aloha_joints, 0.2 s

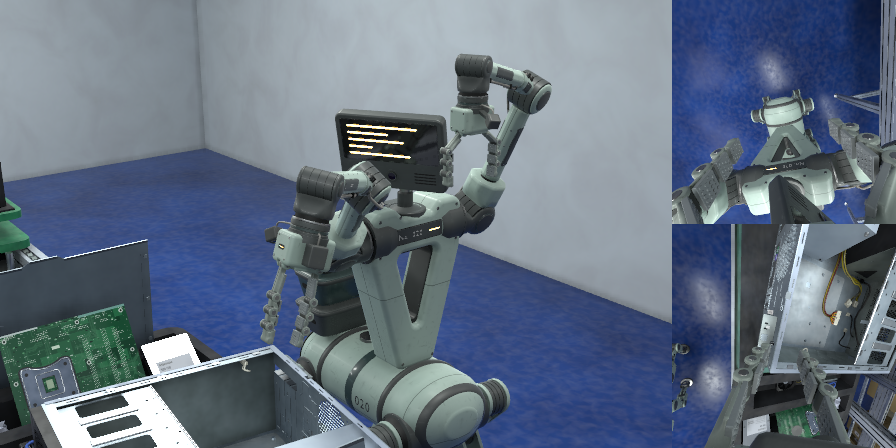R joints 132 16 110 38 31 87 132, 550 -662 201, 4 -35 -94, -11 -93 34, 42. L joints 158 11 -102 79 -25 105 -110, 331 -42 296, 0 0 -100, 0 -100 0, 116. Torso joints 225. Camera 1679 -1369 821, -77 56 -31, 59 81 -2
[2.755, 0.183, -1.784, 1.379, -0.430, 1.830, -1.918, 1.00, 2.302, 0.272, 1.923, 0.660, 0.538, 1.512, 2.313, 0.36, 0.225]

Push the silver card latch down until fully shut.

[2.755, 0.183, -1.784, 1.378, -0.431, 1.830, -1.918, 1.00, 2.290, 0.246, 1.924, 0.721, 0.549, 1.472, 2.312, 0.36, 0.225]
